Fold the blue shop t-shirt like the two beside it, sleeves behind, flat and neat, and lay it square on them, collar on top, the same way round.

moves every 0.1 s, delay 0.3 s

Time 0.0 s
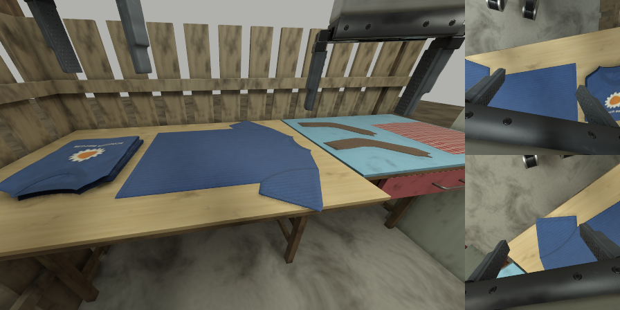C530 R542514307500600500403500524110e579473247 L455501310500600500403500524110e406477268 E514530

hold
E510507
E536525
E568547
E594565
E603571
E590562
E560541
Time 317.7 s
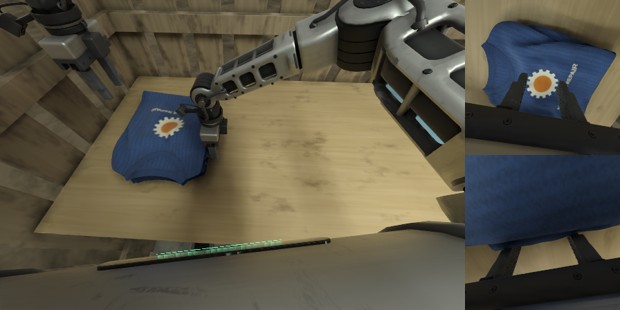C557 R483609329500600500505500600072e545520315 L421562340500600500505500600046e391498275 E494557

R496498500
R497499500
hold
hold
hold
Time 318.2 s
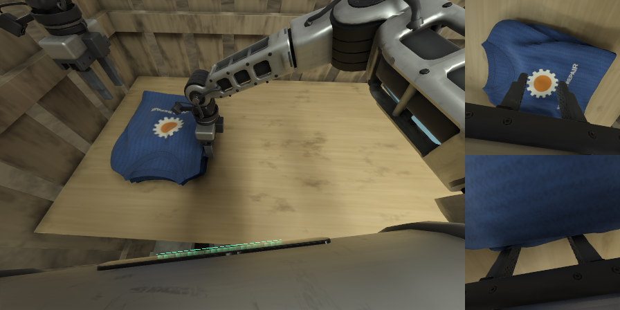C557 R481608329500600500505500600072e543520315 L421562340500600500505500600046e391498275 E494557

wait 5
L497501500500500501526
L494502499
L492502499500500502500
L492503499500500503500
L491504499500500503500
L490505499500500503500
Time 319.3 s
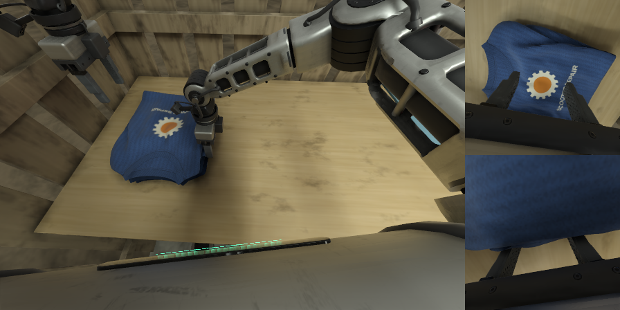C557 R480608329500600500505500600072e543520315 L420563340499600500505500600072e390498274 E494557

L488506499500500503500
L488507499500500503500e494507497
L488508498500500504500e494508498
R500500500 L487510498501500504500
L487511499501500505500
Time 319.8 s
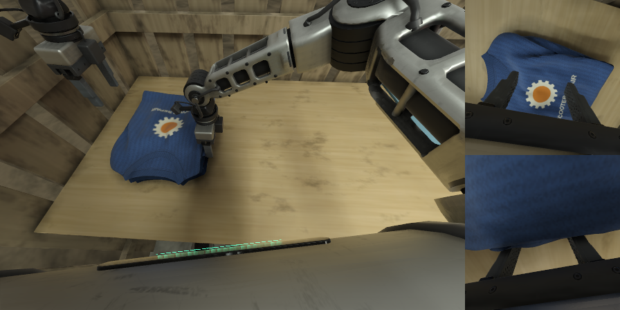C557 R480608329500600500505500600072e543520315 L414565339493600500505500600072e388500274 E494557

L487512498500500505500
L488513498500500505500e495511499
L488514497500500505500
L487515497500500505500
L488515498500500505500
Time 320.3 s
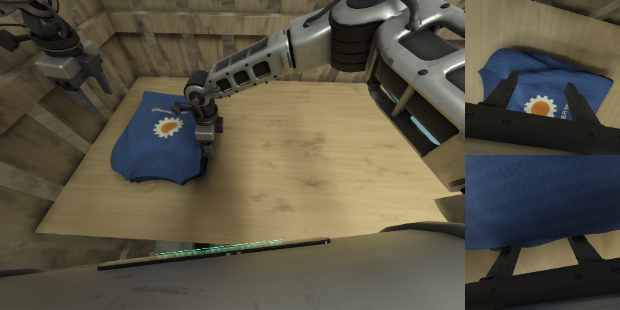C557 R480608329500600500505500600072e543520315 L407571338485599501505500600072e386504273 E494557

L489516498500500504500e496511499
L489517497500500504500e496513500
L490518496501500504500e496511499
L491518496501500503500
L492520496500500502500
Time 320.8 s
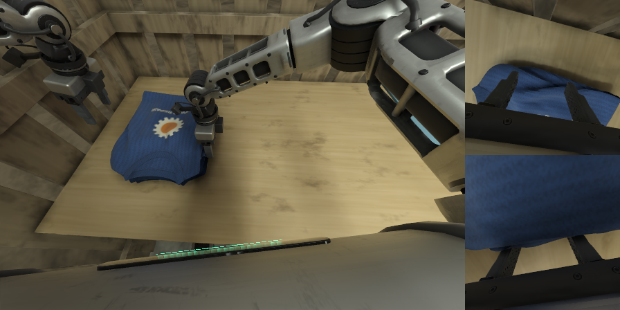C557 R480608329500600500505500600072e543520315 L401579337476597501505500600072e384509273 E494557

L492522496500500502500
L493523496
L494522497500500501500
L495521498500500502500e498516501
L497521499
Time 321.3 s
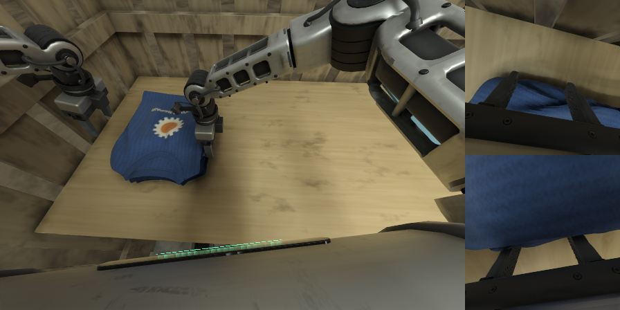C557 R480608329500600500505500600072e543520315 L396591334471596501505500600072e383514272 E494557

L497520499
L498518500
L499517500
L499516500
L500514500
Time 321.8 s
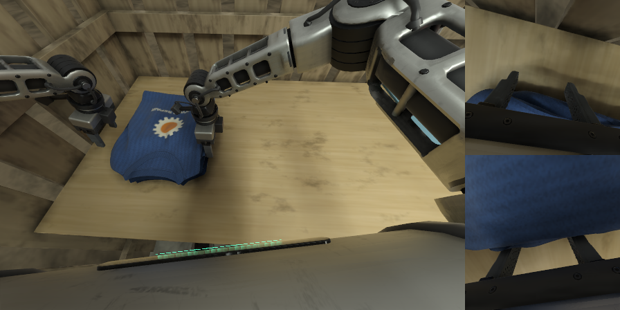C557 R480608329500600500505500600072e543520315 L394602334469595501505500600072e383520273 E494557

L500512500
L500507500
hold
hold
L501500502
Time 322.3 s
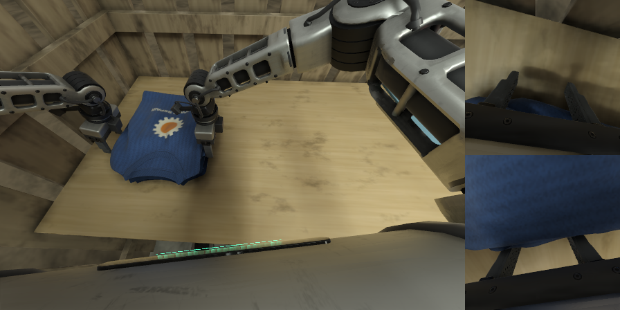C557 R480608329500600500505500600072e543520315 L394609334469595501505500600072e384523275 E494557

L501500504
L502500505
L502500505
L503500505
L503499505
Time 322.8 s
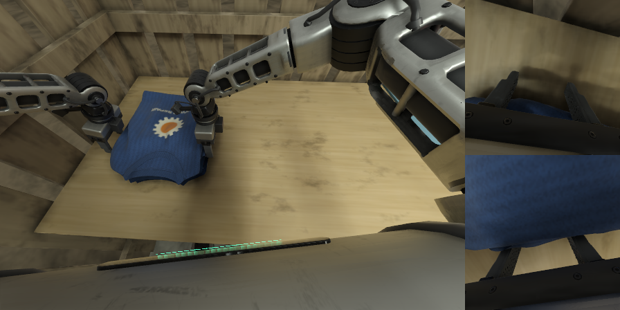C557 R480608329500600500505500600072e543520315 L394609335469595501505500600072e385524276 E494557

L503499504
L503499503501500501500
L504499502
L505499501500500500500
L505499501
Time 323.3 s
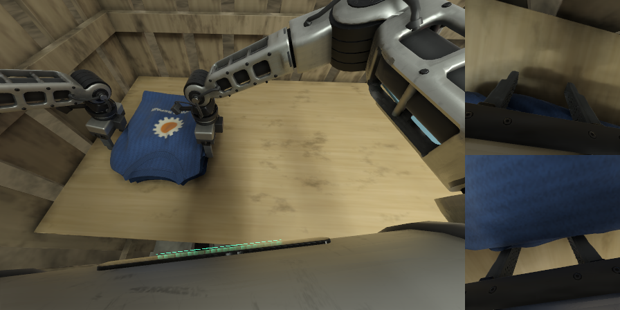C557 R480608329500600500505500600072e543520315 L396609337469595502505500600072e386524278 E494557

L505499500
L506499500
L507498500
L507498500
L506498500
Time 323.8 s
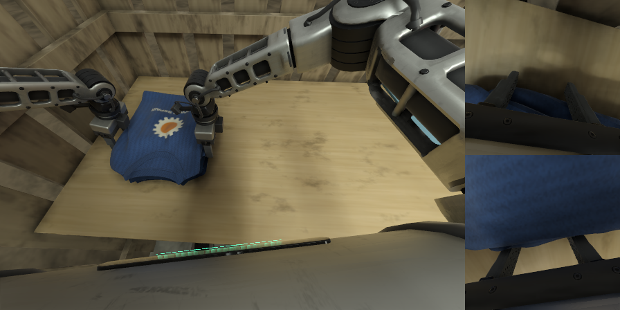C557 R480608329500600500505500600072e543520315 L398609338469595502505500600072e387524279 E494557

L506498500
L507498500
L506498500
L505499499
hold
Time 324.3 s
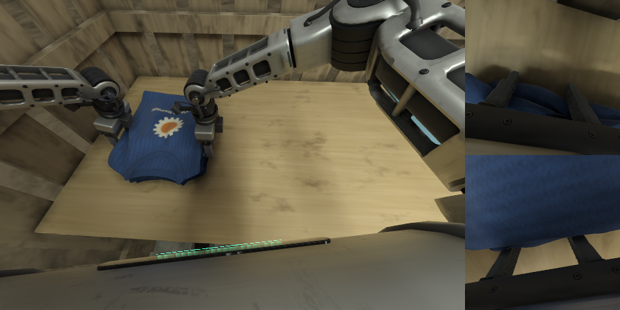C557 R480608329500600500505500600072e543520315 L402608338469595502505500600072e388523280 E494557

L502500500
hold
hold
R502500500 L498500500
R504500500 L496500500
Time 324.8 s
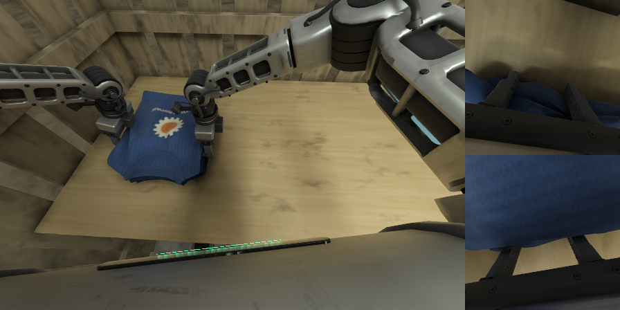C557 R480608329500600500505500600072e543520315 L404607337469595502505500600073e388523280 E494557

R505500500 L495500500
R505500500 L494500500
R506500500 L493500500
R507500500 L492500501500499500500
R507500500 L493500501
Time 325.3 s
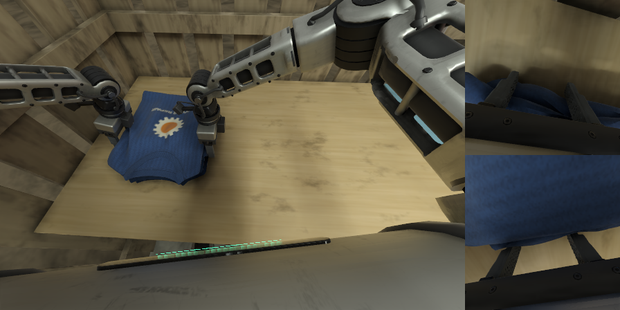C557 R482608329500600500505500600072e545520315 L402607337469595502505500600072e388523280 E494557

R506500499e504496500 L493500500
R506500499e503496500 L493500500
R505500499 L494500500
R504500500 L497500500
R503498500 L499498500
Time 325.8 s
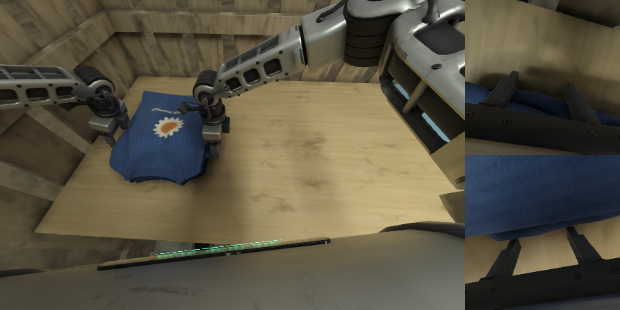C557 R486608329500600500505500600072e548518315 L398607338469595502504500600072e387523278 E494557

R502495500 L499495501
R501491500 L500491501e501493501
R501485501 L501486501
R501481502 L502481501
R501479502 L502479500
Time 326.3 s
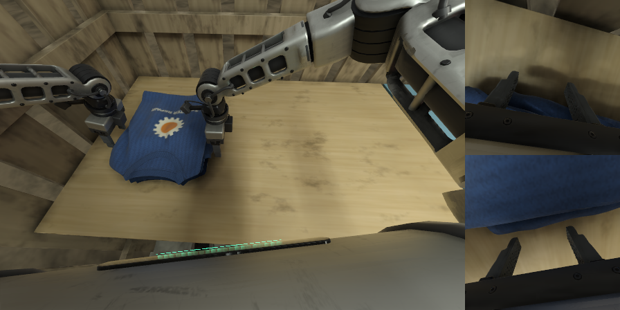C557 R487606328500600500505500600072e550517315 L397605338469595501504500600072e386522278 E494557

R501478501 L502479501
R500479502 L503480502500500498500
R499480503 L503481502500500497500
R499482505 L504482502499500497500
R499482506 L506483503499500496500
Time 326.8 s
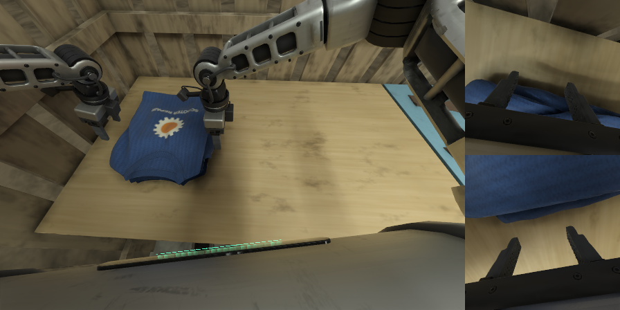C557 R488594329500600500505500600072e552511314 L398595339470595502505499600072e385517276 E494557

R498483506 L507483504500500496500
R498483507 L508483505500500496500
R497483508 L509483505500500496500
R497484508 L509484505500500496500
R496485508 L509485505500500496500
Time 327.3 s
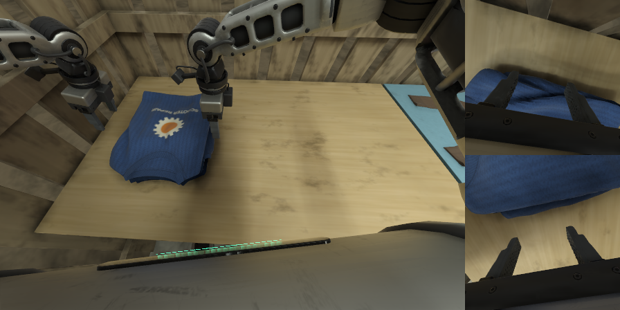C557 R487585333500600500505500600072e553507313 L401585340477597501505500600072e385515276 E494557

R496485509 L509485505499500497500
R496486510 L509486506499500497500
R496487509 L509487506500500497500
R496488508 L509488505500500497500
R496488508 L508488504500500497500
